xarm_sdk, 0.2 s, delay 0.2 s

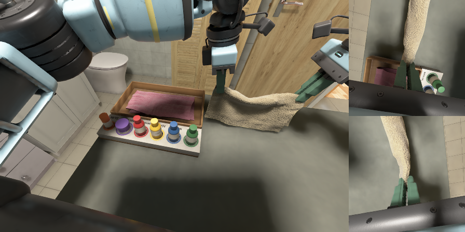R 555 -261 147, 0 21 -98, 100 1 0, 5. L 550 -51 148, 0 -20 -98, -100 -1 0, 5. Base. Head 11 49. Camera 224 16 375, 65 13 -75, 20 -98 0
right.set_servo_cartesian([555.1, -261.3, 147.4, -179.9, -11.9, 90.8])
right.set_gripper_position(42)
left.set_servo_cartesian([550.2, -51.5, 147.9, 179.9, -11.8, -89.2])
left.set_gripper_position(37)
base.move(0.0, 0.0, 0.0)
head.move(11.4, 48.8)

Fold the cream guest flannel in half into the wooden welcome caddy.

right.set_servo_cartesian([554.7, -260.5, 181.3, -179.9, -11.9, 90.8])
right.set_gripper_position(53)
left.set_servo_cartesian([550.4, -52.1, 181.5, 179.9, -11.7, -89.2])
left.set_gripper_position(0)
head.move(11.3, 48.8)
